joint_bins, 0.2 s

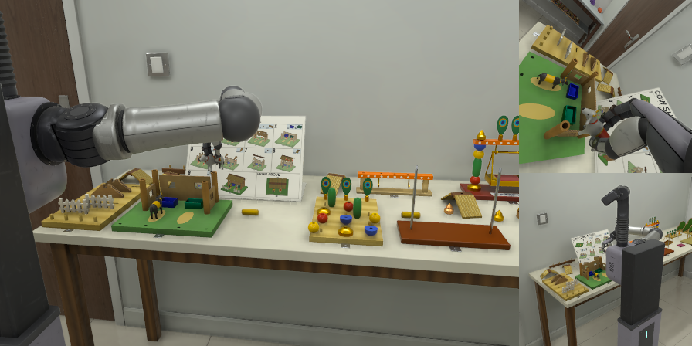R joints 109 78 70 101 -66 -57 -36, 485 -266 957, 0 0 -100, 63 78 0, 17, tips 13 23 104, 20 53 105, 5 53 105, -8 35 50. Torso joints 750. Base. Camera -631 -636 1296, 93 20 -32, 20 -98 -3

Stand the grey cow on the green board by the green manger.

122 123 134 134 99 137 179 7 128 128 128 128 128 128 128 128 128 128 128 128 128 128 128 128
